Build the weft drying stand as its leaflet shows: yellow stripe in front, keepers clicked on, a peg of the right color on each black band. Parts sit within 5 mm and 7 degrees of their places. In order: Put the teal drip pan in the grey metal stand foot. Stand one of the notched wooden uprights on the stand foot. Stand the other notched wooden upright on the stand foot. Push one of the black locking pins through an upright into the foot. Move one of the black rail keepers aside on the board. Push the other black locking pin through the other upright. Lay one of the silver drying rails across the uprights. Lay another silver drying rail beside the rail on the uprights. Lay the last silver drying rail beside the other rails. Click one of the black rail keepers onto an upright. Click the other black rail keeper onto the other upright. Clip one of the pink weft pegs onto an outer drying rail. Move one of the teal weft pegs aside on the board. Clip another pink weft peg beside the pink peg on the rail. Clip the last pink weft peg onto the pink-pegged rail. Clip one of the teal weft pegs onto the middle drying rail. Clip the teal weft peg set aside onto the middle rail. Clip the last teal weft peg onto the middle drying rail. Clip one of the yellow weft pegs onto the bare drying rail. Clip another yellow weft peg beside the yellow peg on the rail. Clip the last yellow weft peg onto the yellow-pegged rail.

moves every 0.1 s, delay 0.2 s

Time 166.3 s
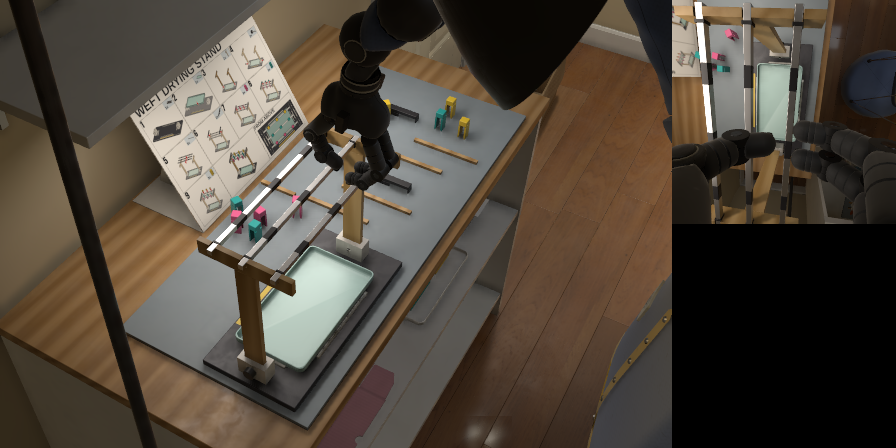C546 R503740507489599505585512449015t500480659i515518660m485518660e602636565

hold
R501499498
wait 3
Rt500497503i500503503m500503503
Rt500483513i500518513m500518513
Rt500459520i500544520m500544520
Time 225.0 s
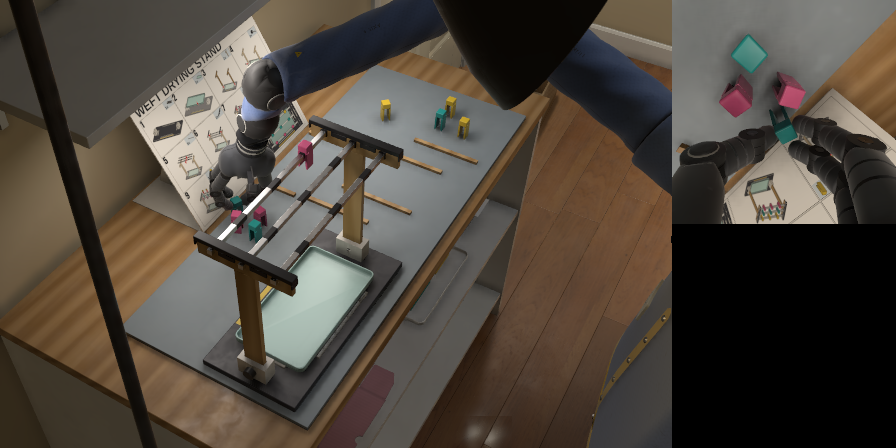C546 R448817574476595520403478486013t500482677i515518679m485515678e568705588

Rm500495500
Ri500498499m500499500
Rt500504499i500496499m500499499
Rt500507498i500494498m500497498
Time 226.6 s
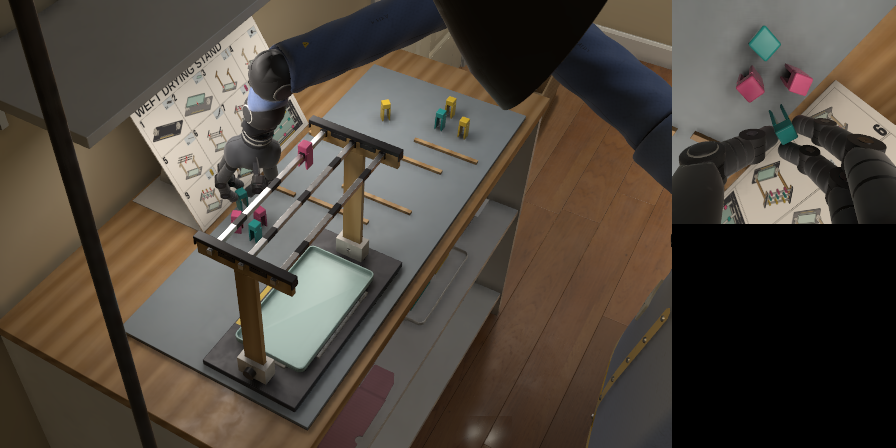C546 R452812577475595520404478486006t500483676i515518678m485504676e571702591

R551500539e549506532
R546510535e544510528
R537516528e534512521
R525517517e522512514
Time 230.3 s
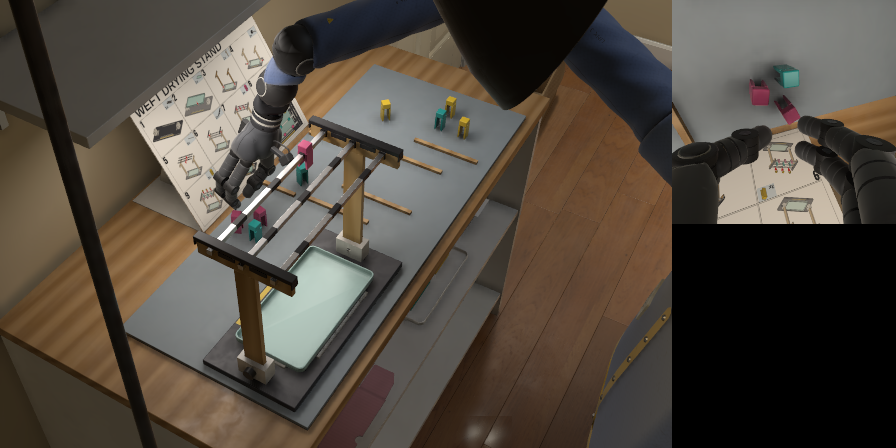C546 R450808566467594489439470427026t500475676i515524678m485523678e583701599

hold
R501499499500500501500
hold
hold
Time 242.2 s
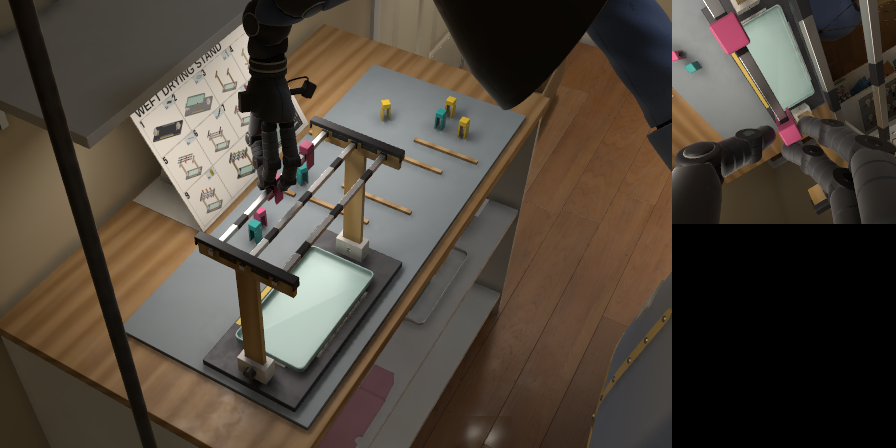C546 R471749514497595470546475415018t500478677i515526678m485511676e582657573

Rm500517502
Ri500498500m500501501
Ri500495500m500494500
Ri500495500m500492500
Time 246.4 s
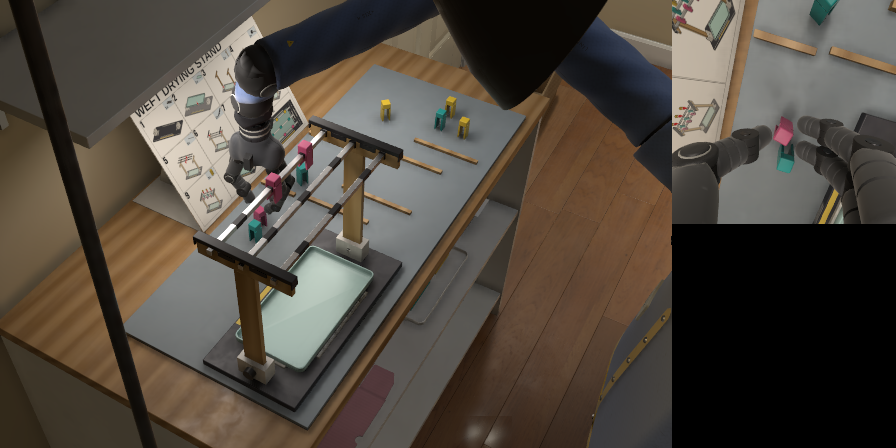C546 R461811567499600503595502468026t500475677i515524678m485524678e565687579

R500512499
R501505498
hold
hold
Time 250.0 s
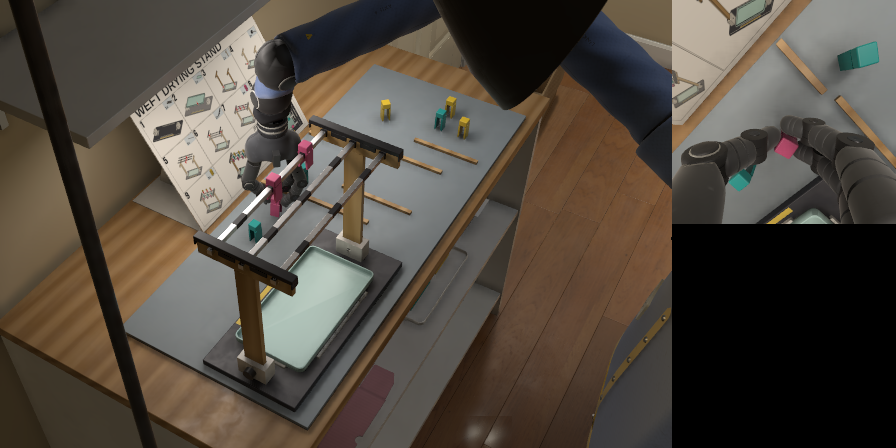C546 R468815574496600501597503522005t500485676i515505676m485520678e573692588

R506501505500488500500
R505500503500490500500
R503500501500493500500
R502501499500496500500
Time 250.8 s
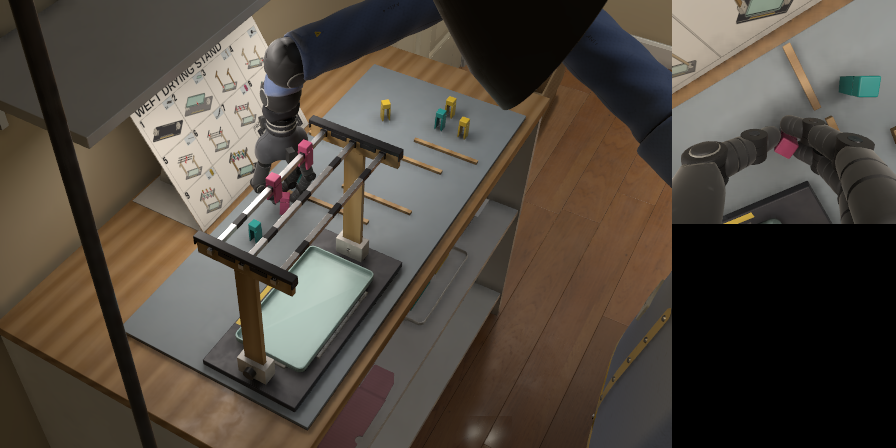C546 R471818577496600500589503545005t500485676i515505676m485520678e577695592

Rt500503499m500494498
Rt500501500m500498500
Rt500499500i500501500m500501500
Rt500498500i500503500m500502500
Rt500497499i500504500m500503499
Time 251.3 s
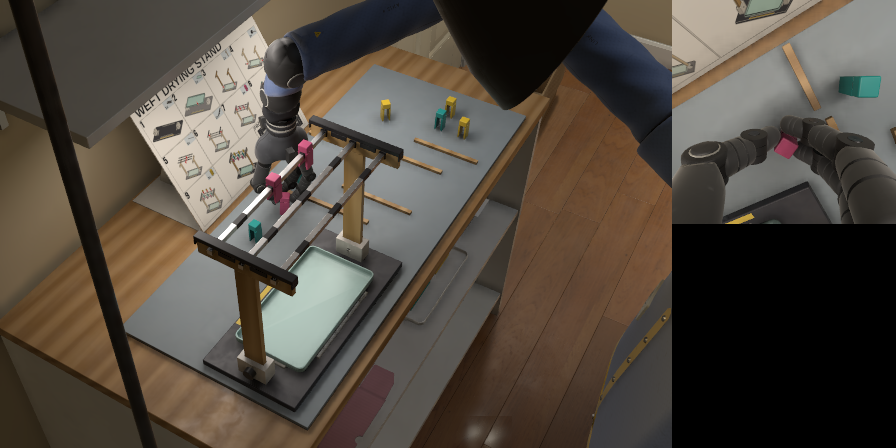C546 R471818577496600500589503545006t500484676i515505676m485520678e577695592

Rt500496500i500505501m500504500
Rt500493500i500513501m500506500
Ri500513502m500503501
Rt500496501i500511502m500499501
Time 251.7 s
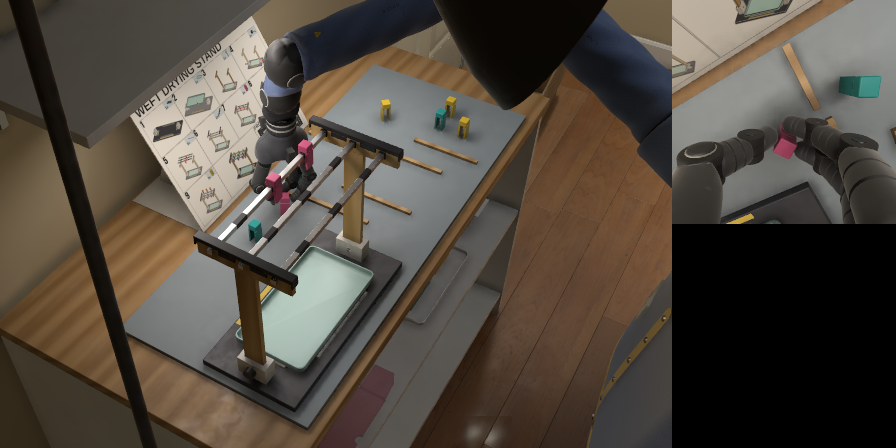C546 R471818577496600500589503545014t500480676i515509676m485524678e577695592

Ri500506501m500497500
hold
Ri500502500
hold
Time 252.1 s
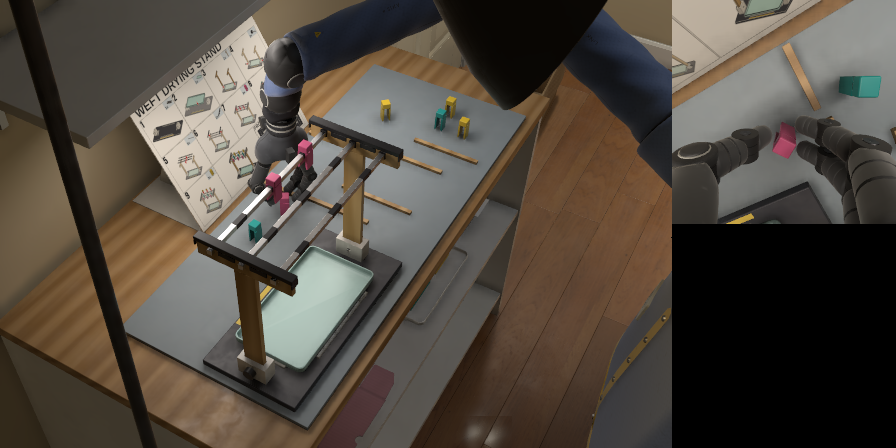C546 R471818577496600500589503545026t500475677i515523678m485524678e577695592

hold
R500488498
R500479498500501500500
R500480498500507501500
R501488498499513501500
R501493498499516501500
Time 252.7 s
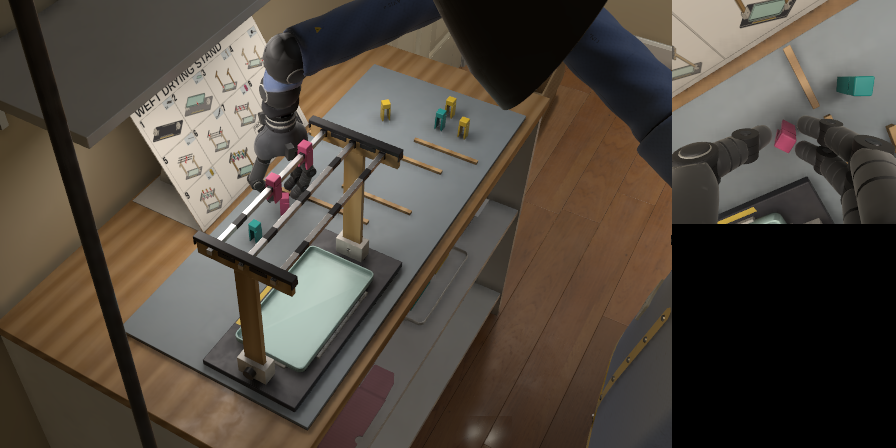C546 R471814577496600500589504545026t500475677i515523678m485524678e578693592

R500494498498518502500
R501494497498519502500
R501494497498520502500
R501494497498520502500
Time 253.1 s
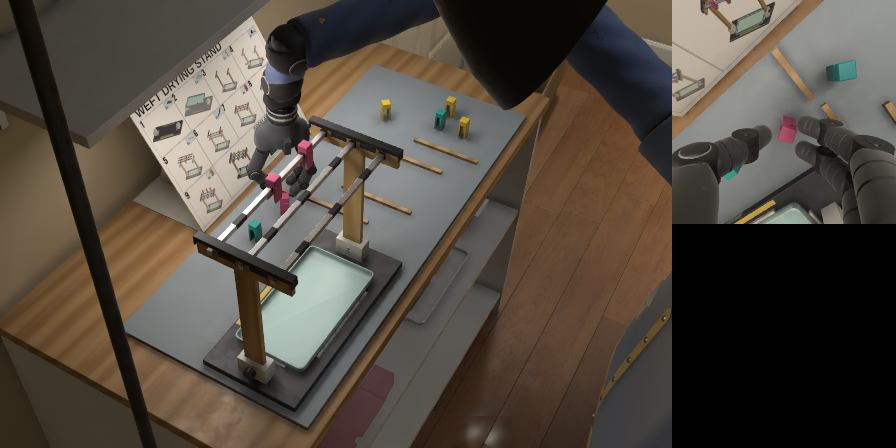C546 R471811576494600499597506524026t500475677i515523678m485524678e580694594

R501494497497521502500e504505505
R501494497496523501500e505507506
R500494497496524501500e504509506
R501496497496525502500
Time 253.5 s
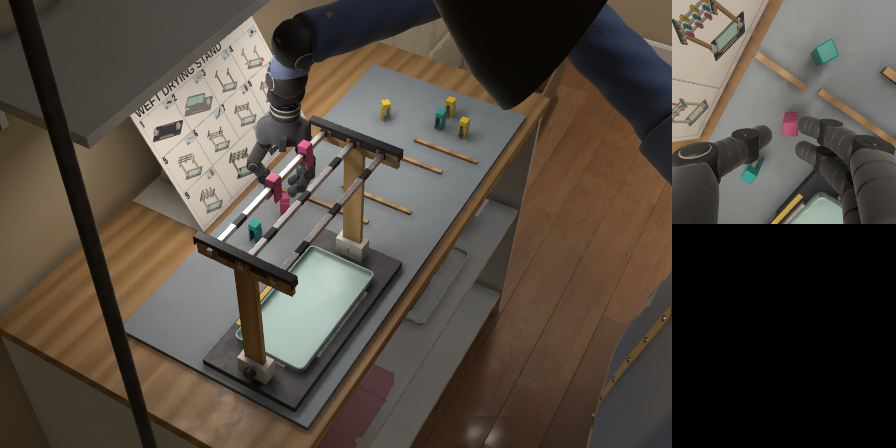C546 R471809576491600498599509493026t500475677i515523678m485524678e583696597

R501497497496525502500
R501497497496526502500
R501496496495527501500
R501497497494528501500
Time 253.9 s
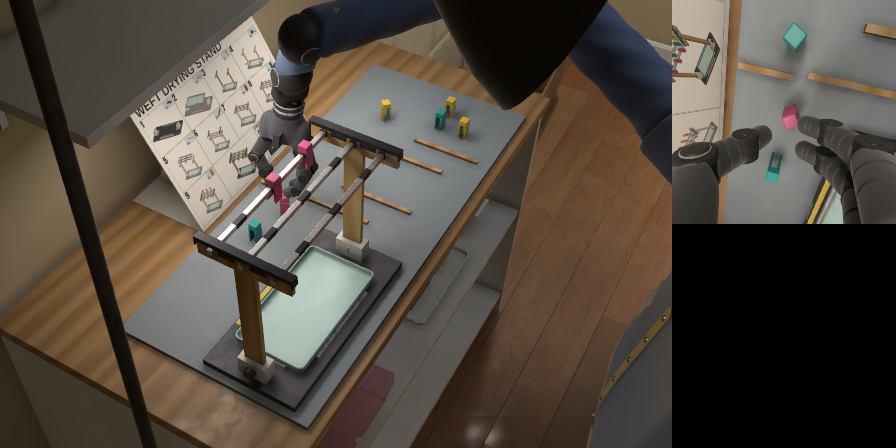C546 R471807575487599496590510457026t500475677i515523678m485524678e587699600

R501498497494528502500
R501498496494527502500e509511508
R501498497494527501500
R501499496493527501500
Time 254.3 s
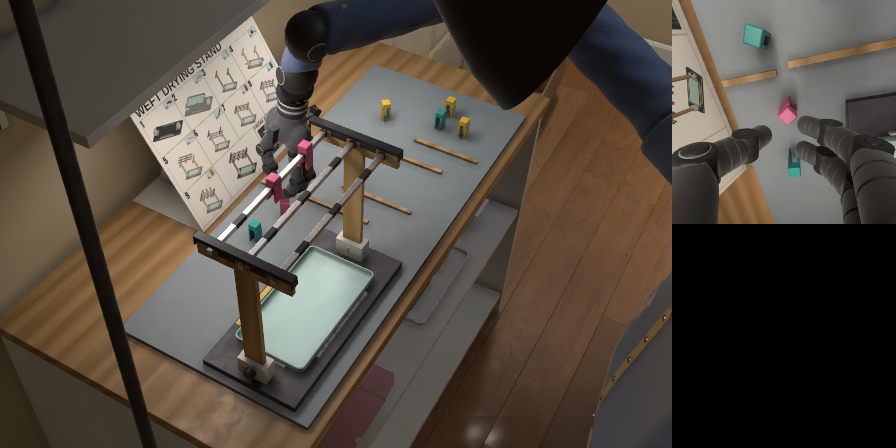C546 R471807574483598494565507425026t500475677i515523678m485524678e590704604

R502501496493527501500
R501501497493526501500
R501501497493526501500
R501502496493526501500e507512506
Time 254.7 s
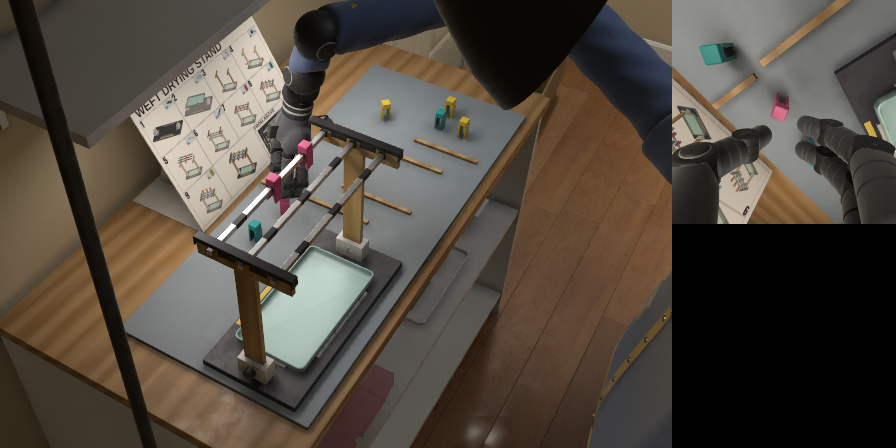C546 R471807573478597492530499405026t500475677i515523678m485524678e594709607

R501502497492525500500
R502503497492524500500
R501504497493522500500
R501503497495517501500
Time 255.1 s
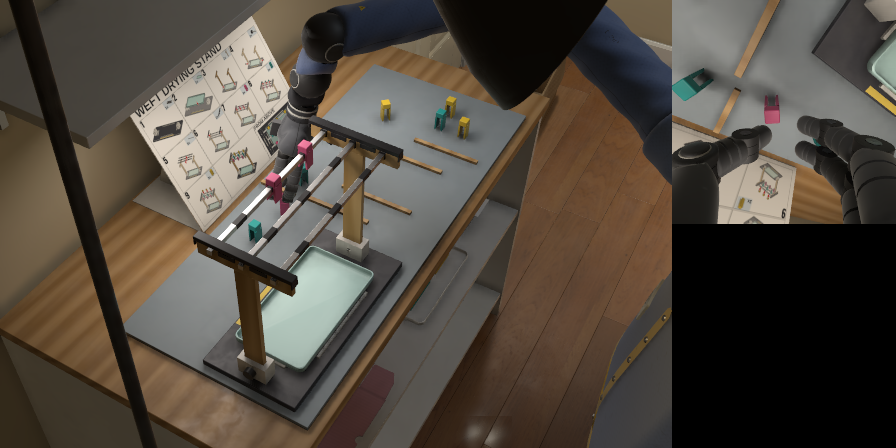C546 R472808572474596490488486402026t500475677i515523678m485524678e598715610

R501502498496512501500
R501501499498506500500
R500499499499502500500
hold
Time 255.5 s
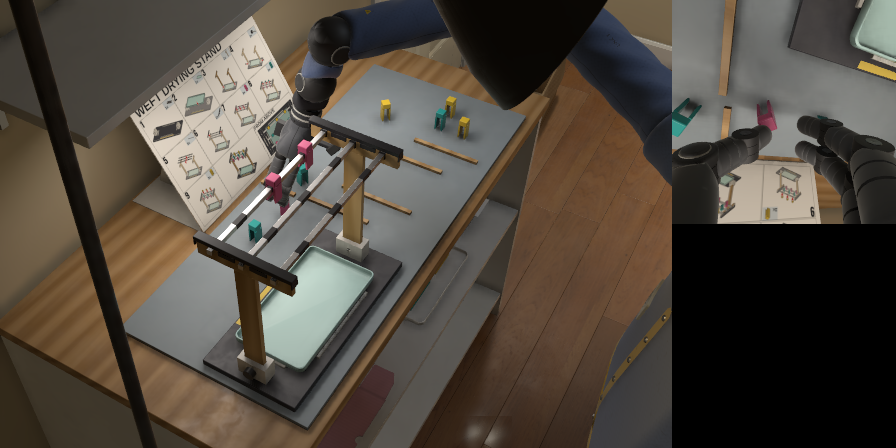C546 R472810572471595489467480408026t500475677i515523678m485524678e600718612

hold
R501498507500503500500
R501498514500505500500
R501498511500504500500
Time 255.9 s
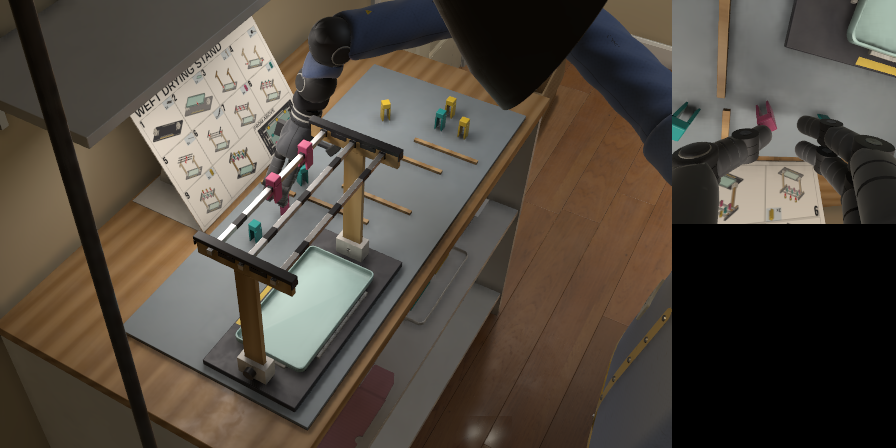C546 R472810572471595489465479409026t500475677i515523678m485524678e600718612

R501498503
R500498499
hold
hold
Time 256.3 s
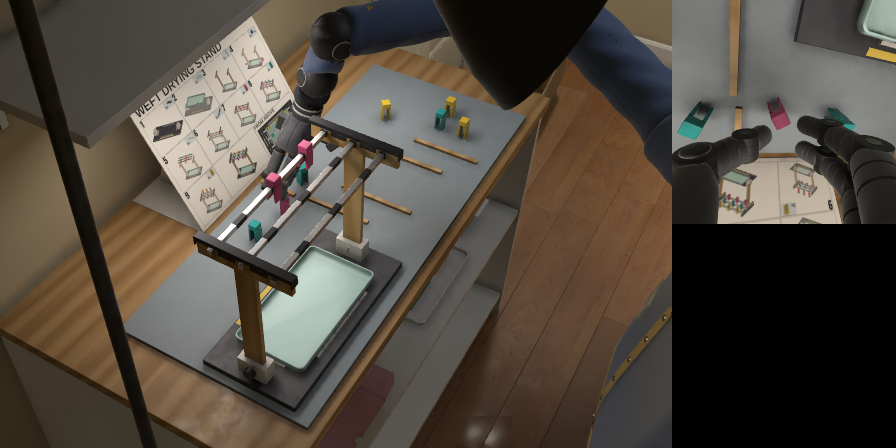C546 R472810576470595490461478411026t500475677i515523678m485524678e601719612

hold
R501507499e499502500
R501515499
R501516498
R501513498
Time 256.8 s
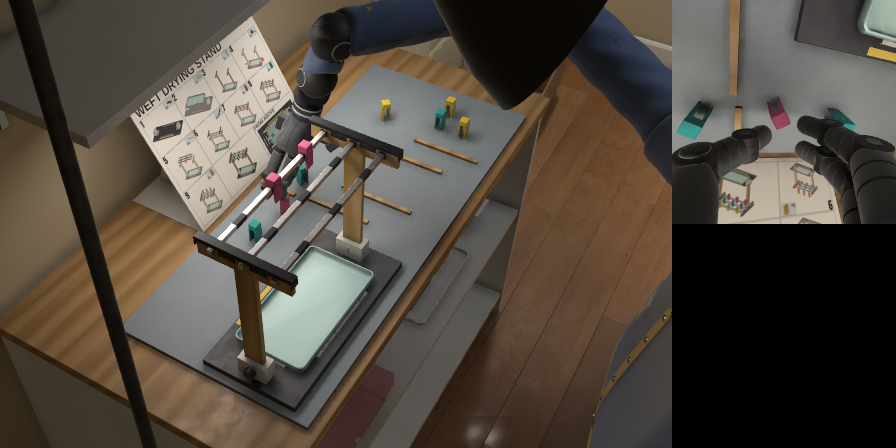C546 R472812576471595490461479410026t500475677i515523678m485524678e601719612

R501506499500500501500
hold
hold
R501498498
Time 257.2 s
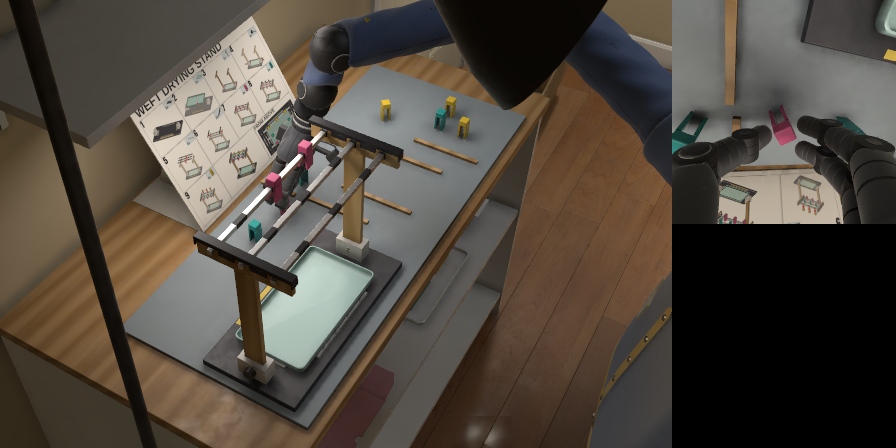C546 R472817576470595490461479410026t500475677i515523678m485524678e601721613

Rt500505500i500496500m500496500
Rt500506500m500495500
Rt500506500i500496500
Rt500506500i500496500m500495500
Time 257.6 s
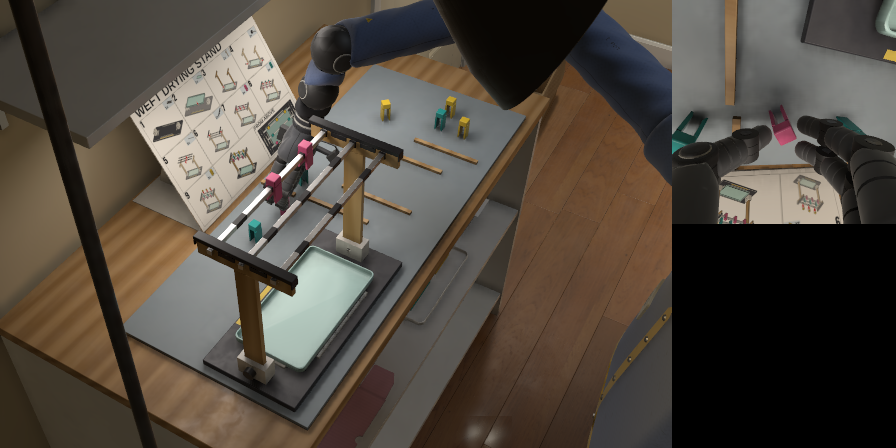C546 R472817576470595490461478410024t500476677i515523678m485523678e601722613

Rt500506500i500496500m500495500
Rt500501500i500501500m500495500
Rm500495500
Rt500499499i500500499m500495500
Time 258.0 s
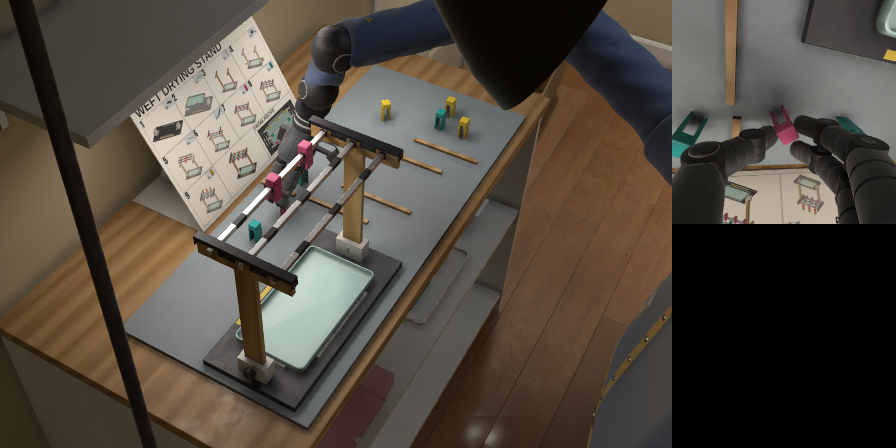C546 R472817576470595490461478410013t500483677i515519678m485517678e601722613

Ri500499500m500495500
Rm500495500
Rt500502500m500499500
Rt500506498i500497498m500498498
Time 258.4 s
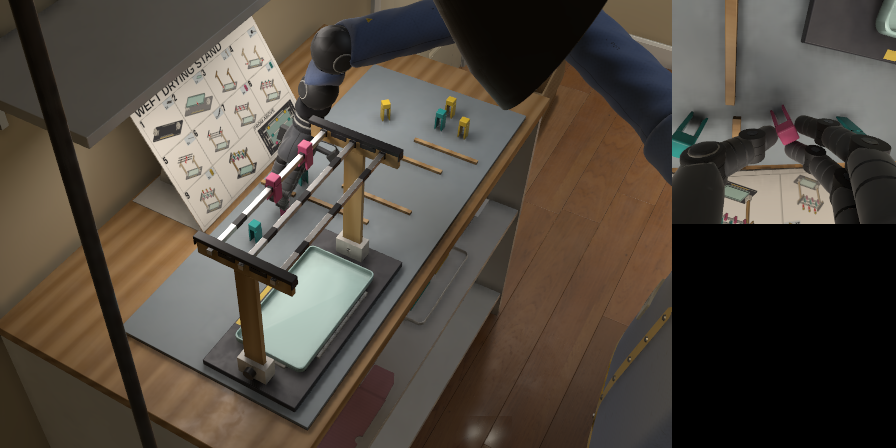C546 R472817576470595490461478410012t500482677i515521678m485511678e601722613

Rt500509496i500494497m500496497
Rt500510496i500492497m500494497
Ri500491497
Rm500497499
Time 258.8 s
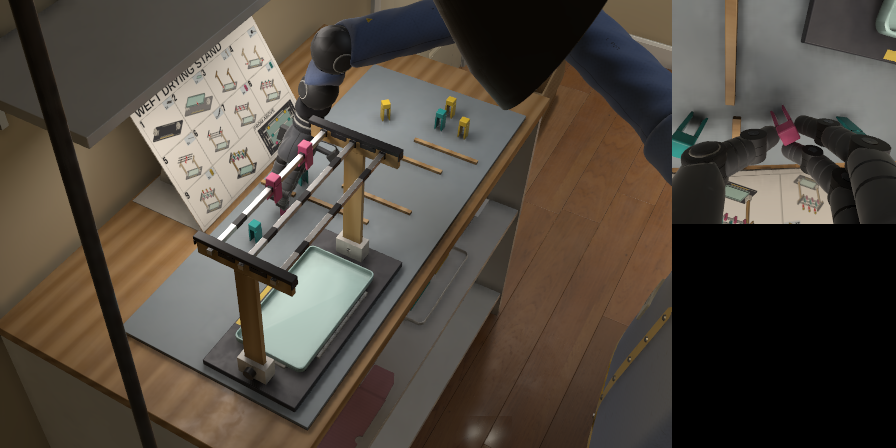C546 R472817576470595490461478410006t500485676i515520678m485507676e601722613

Rt500506498i500492498m500499500
Rt500504498i500493498m500501500
hold
R500496499t500505498m500499500
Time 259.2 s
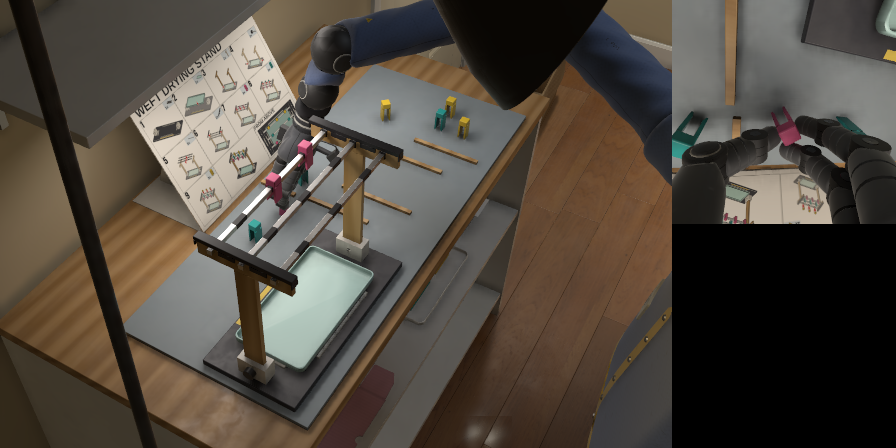C546 R472817576470595490461478410005t500486676i515520678m485506676e601722613

R501487498500499500500
R501475497500498500500
R499460492499495501500
R498449486498491501500e499478496
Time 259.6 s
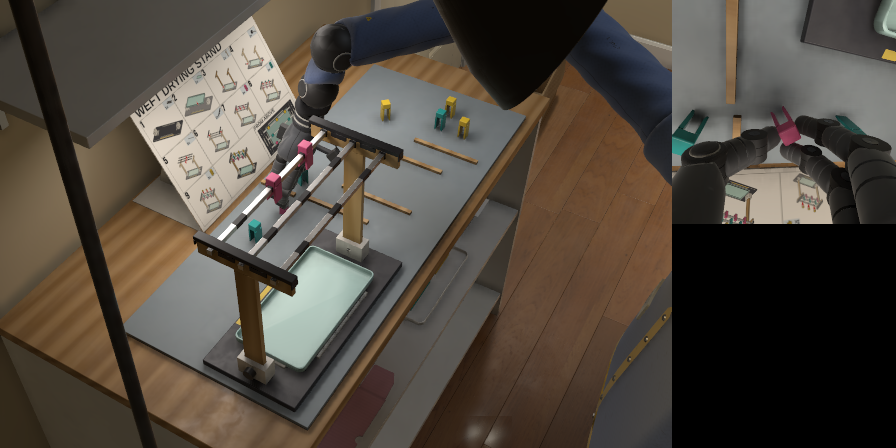C546 R472815576470595490462478410006t500485676i515520678m485506676e601721613

R497442481498489501500i500492498e496472493
R496439476498488501500t500507498m500498499
R495439472498487500500t500508497i500491497m500497498
R495440470498487500500i500490497
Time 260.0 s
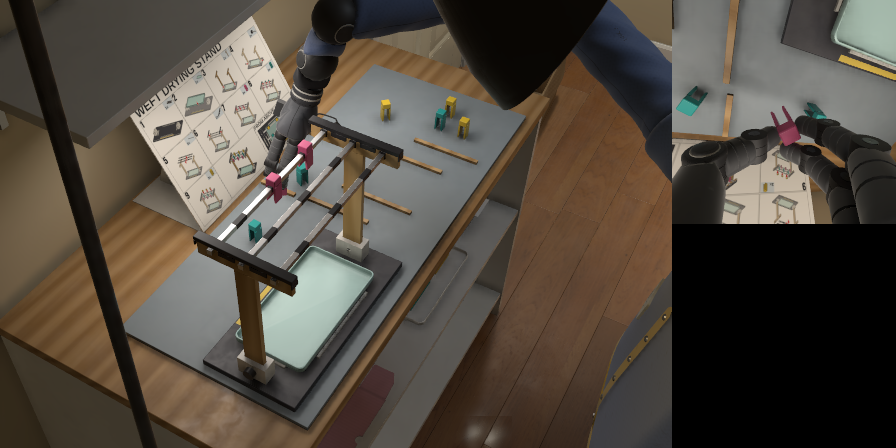C546 R471796571469594485472476407006t500485676i515520678m485506676e602711612

R494442468498486500500t500508497m500497499e485473485
R494445465499486500500e483471482
R493446460500485500500e479469478
R492449456500485500500t500507497i500491497m500499499e476472476
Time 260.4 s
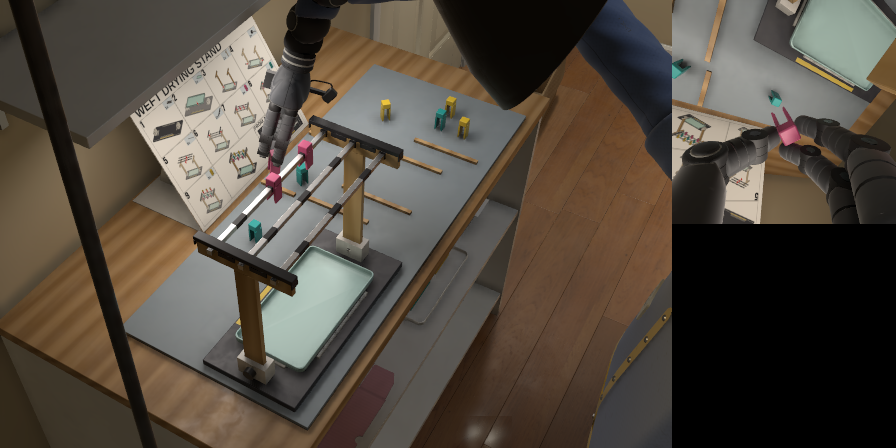C546 R469771559472593477491473404005t500486676i515520678m485505676e598700607

R491454452500485500500t500508497i500490497m500498499e475469472
R491460450500484500500t500507497i500491497e479453464
R490466445501484499500t500506498m500499500e482440454
R490468442502484499500t500507497m500498499e479447451
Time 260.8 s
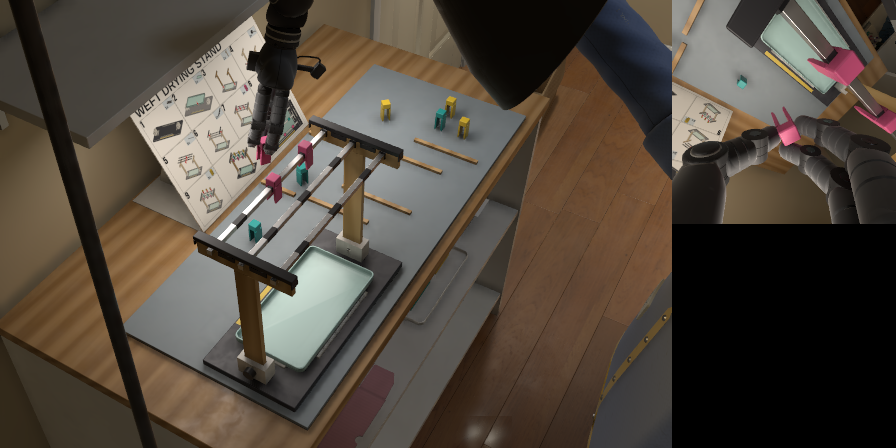C546 R466750542477593471512473404005t500486676i515520678m485506676e588686596

R490476439502485499500t500505498i500492498m500499500e476458450
R490484440502486498500t500506498e474467451
R493492443502487498500e473479456
R496497448502489498500i500491497e474490463
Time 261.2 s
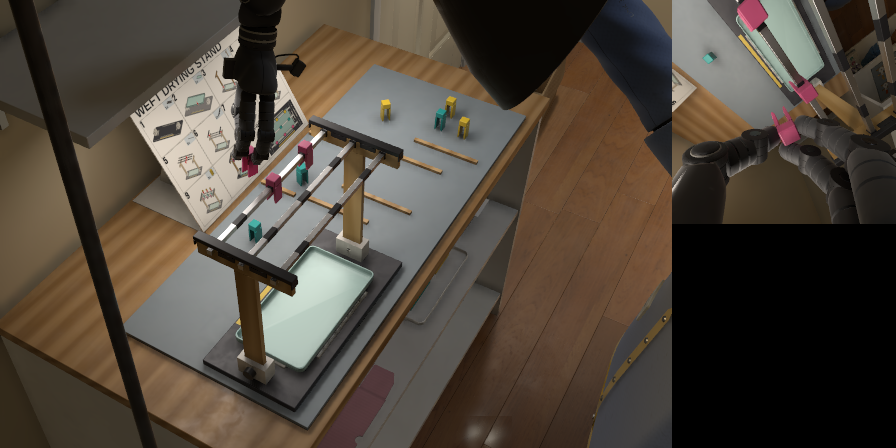C546 R461737514487594469536475410005t500485676i515520678m485506676e577660570

R498501460502491498500t500507497m500498499e479495471
R499502470501492498500
R500502484501495499500
hold
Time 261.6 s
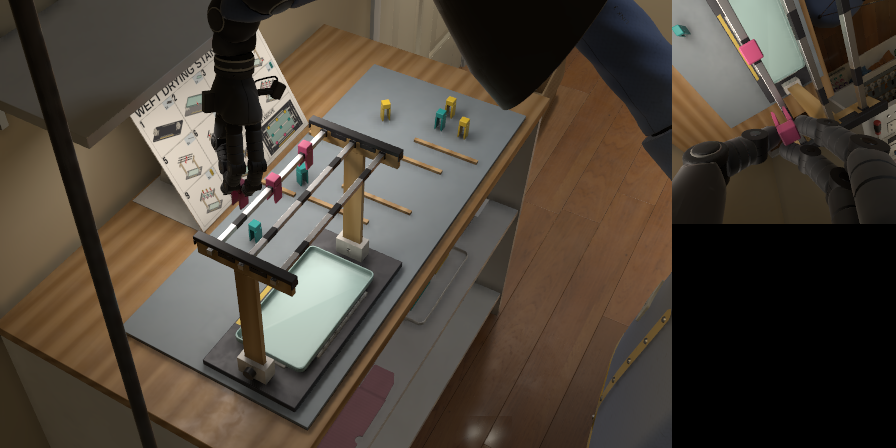C546 R459736495495596471549477416005t500485676i515520678m485506676e568655557

R501499499
hold
Rt500506498
hold
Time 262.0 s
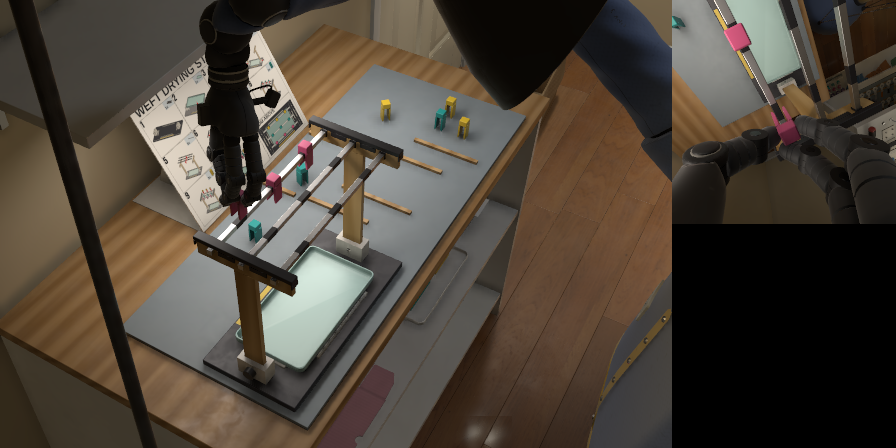C546 R458737493497596471551477417005t500486676i515520678m485506676e567655556

hold
R500500498
R500502499499500500500
R500504500
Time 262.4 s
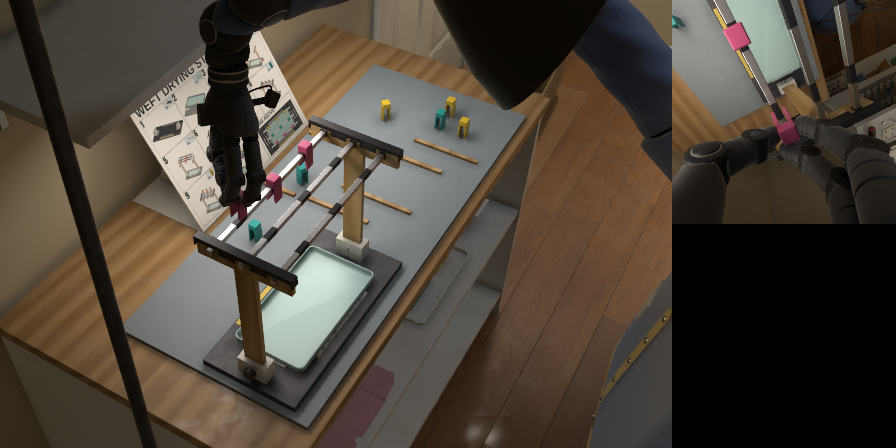C546 R458737493497596471551477417005t500485676i515520678m485506676e567655556

R500504500499501500500
R500503499
R500503498
R501503498
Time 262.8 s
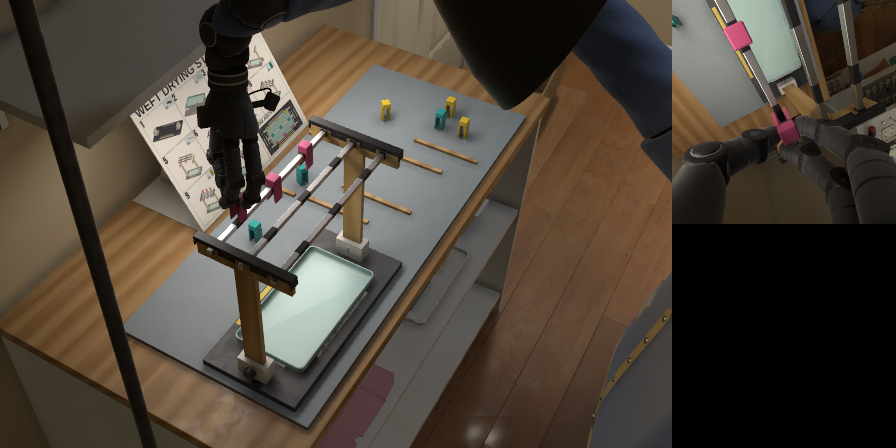C546 R458739493497595470551476417005t500485676i515520678m485506676e567657557

R501503498
R501504498
R500505498
R500505499
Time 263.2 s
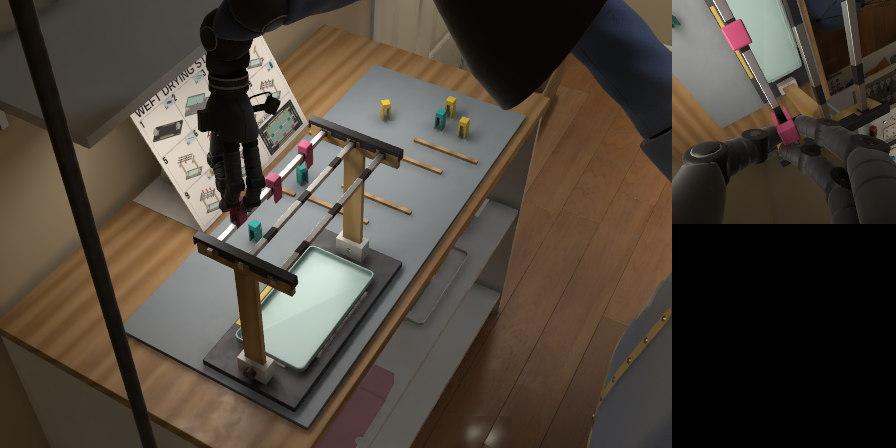C546 R458741493497595470550476417005t500485676i515520678m485506676e567658558

R501504498
R501504498
R501505498
R501505499
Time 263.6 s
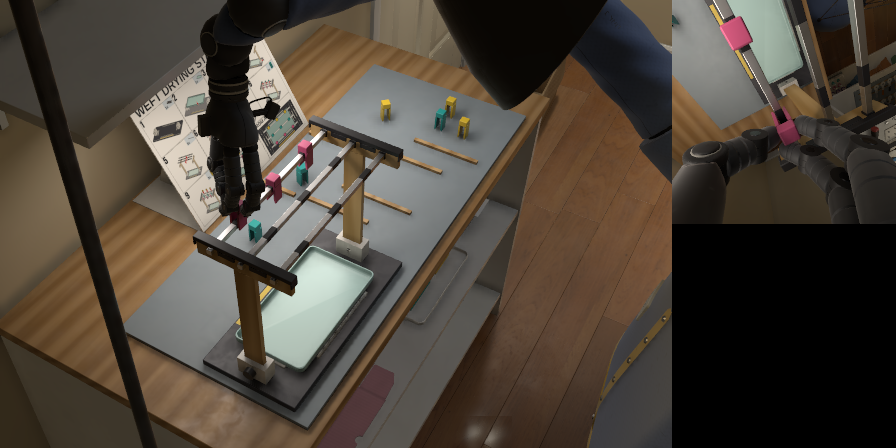C546 R458743493497595470550476417005t500485676i515520678m485506676e566660559

R501504499
R501504498
R501504498
R501504498
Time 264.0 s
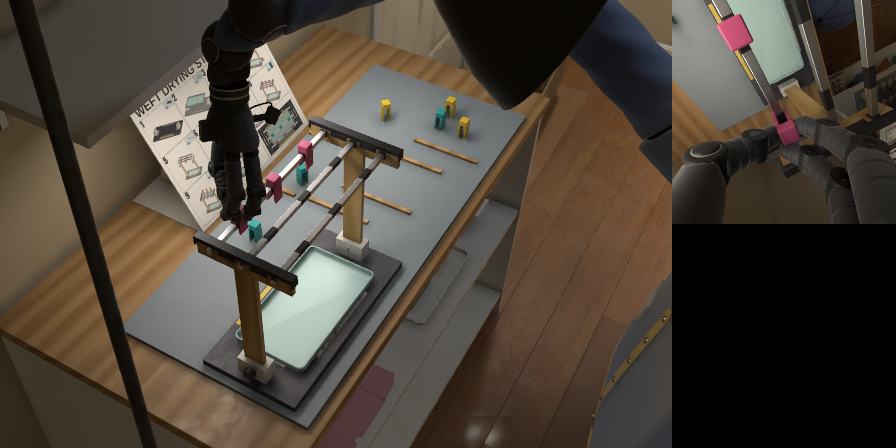C546 R458746493497595470550476417005t500485676i515520678m485506676e566661560

R501504499
R500503499
hold
R501499498
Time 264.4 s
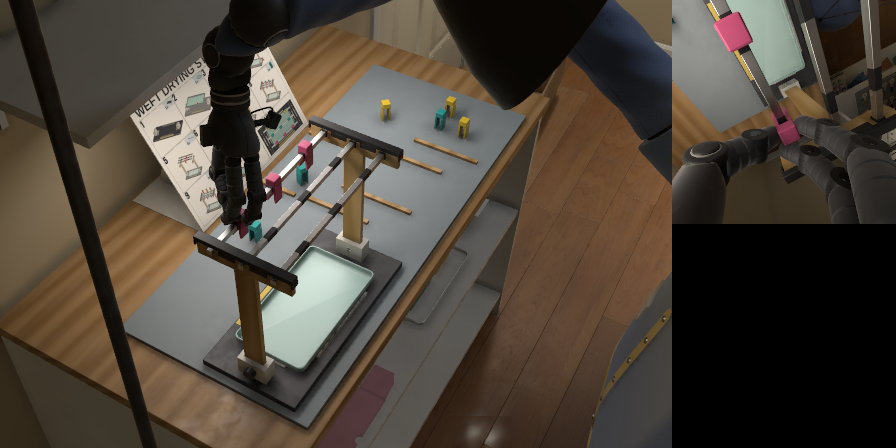C546 R458748493497595470550476417005t500485676i515520678m485506676e565662561

hold
R501499498
Rt500503499i500495499m500499500
Rt500501500i500499500m500499500
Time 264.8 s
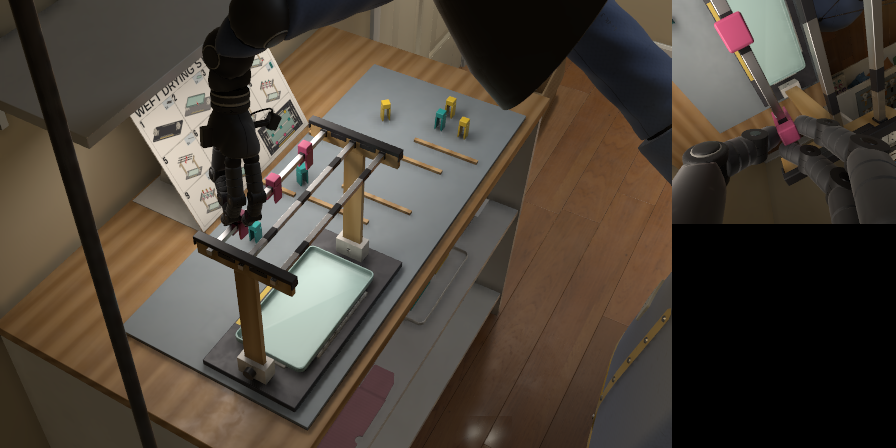C546 R458748493497595470550476417005t500485676i515520678m485505676e565662561

Rt500499500i500501500m500502500
Rt500497500i500503500m500503500
Rt500496499i500504499m500505500
Rt500492500i500507500m500513501
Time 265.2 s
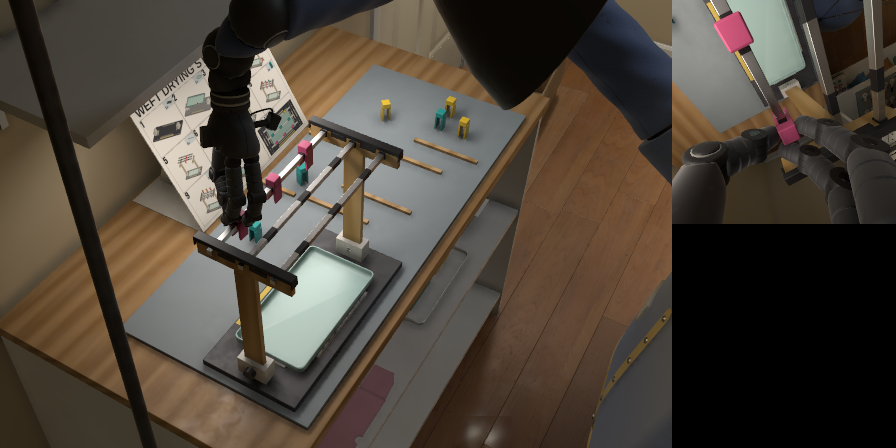C546 R458748493497595470550476417007t500484677i515521678m485506676e565663561

Ri500506500m500518502
Rm500519502
Rt500498500i500502500m500518502
Rm500516503
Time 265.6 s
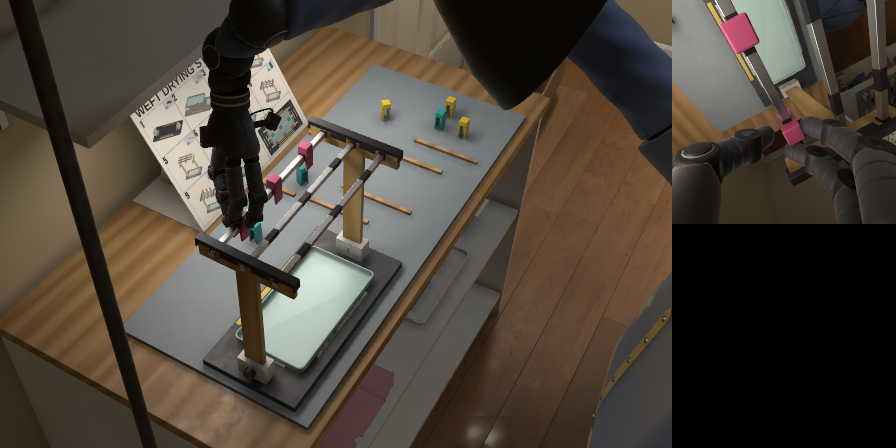C546 R458748493497595470550476417021t500477676i515528678m485514676e565663561

Ri500498500m500502501
Ri500496500m500495500
Ri500494500m500493500
hold
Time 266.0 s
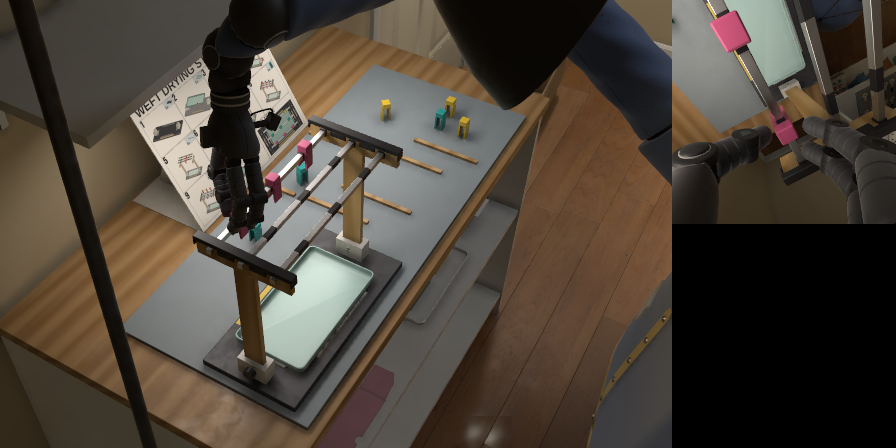C546 R458748493497595470550476417032t500475676i515529678m485531678e565663561

hold
Rm500499500
hold
hold
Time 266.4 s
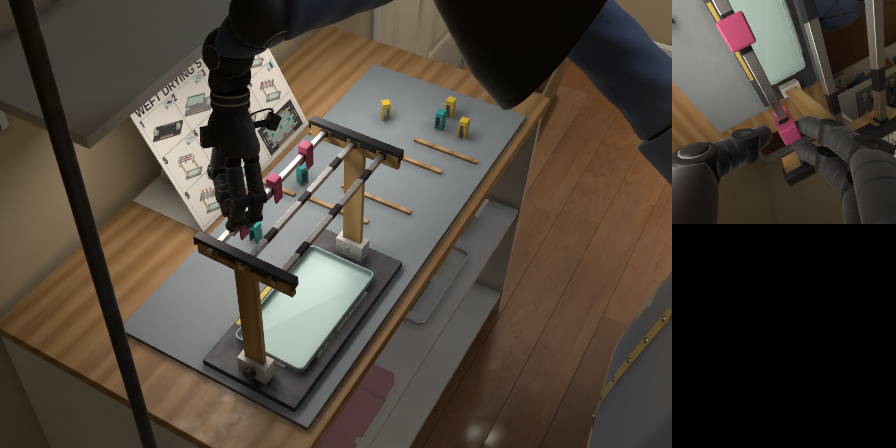C546 R458748493497595470550476417026t500475676i515524678m485524678e565663561

hold
hold
hold
hold
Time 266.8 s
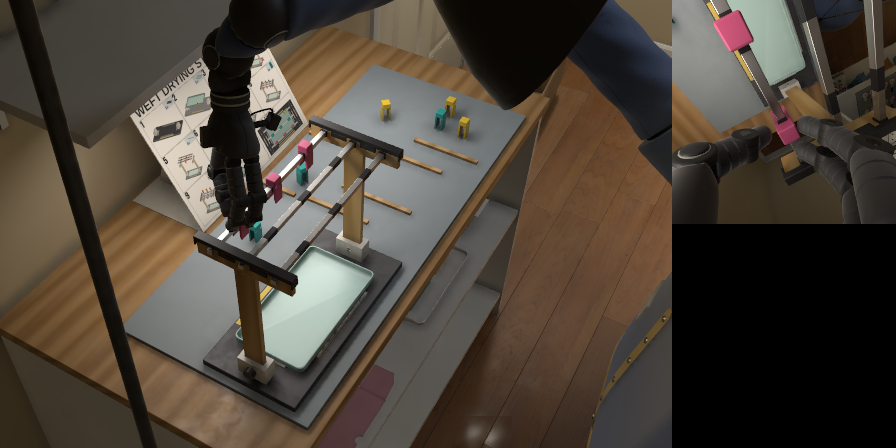C546 R458748493497595470550476417026t500475676i515523678m485524678e565663561

R501488498
R501478501500500501500
R501476513501499507500
R501481528501499513500e530496529
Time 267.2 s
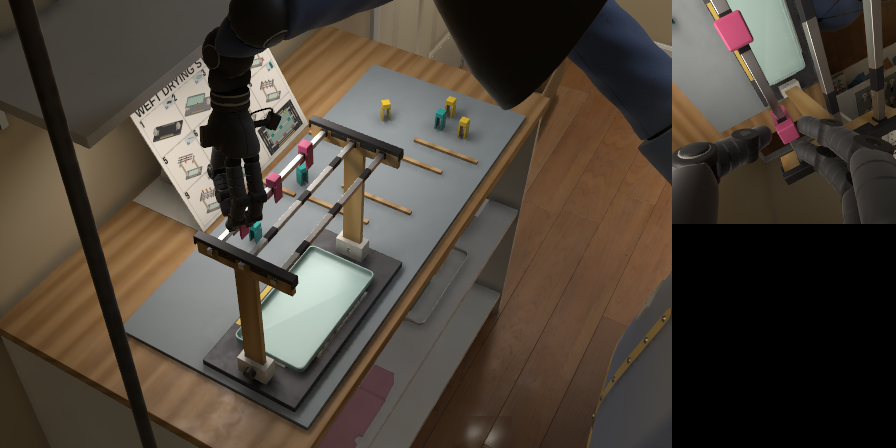C546 R458747493497595470550476417026t500475676i515523678m485524678e565662561

R501488547500499517500
R500497558500499517500
R499510562499498515500
R498523557498498512500e532531546
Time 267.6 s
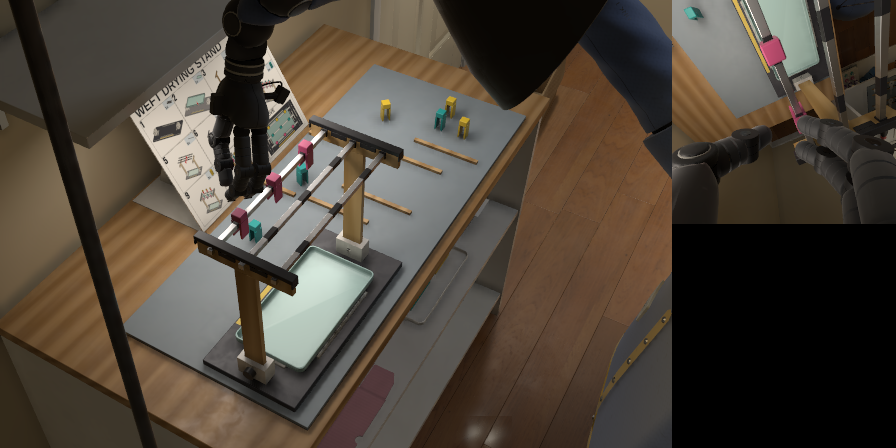C546 R458739504482594471555485418026t500475676i515523678m485524678e578660571

R499536551497498508500e526534540
R501543545496499505500
R504549538496500503500
R506553533496500502500
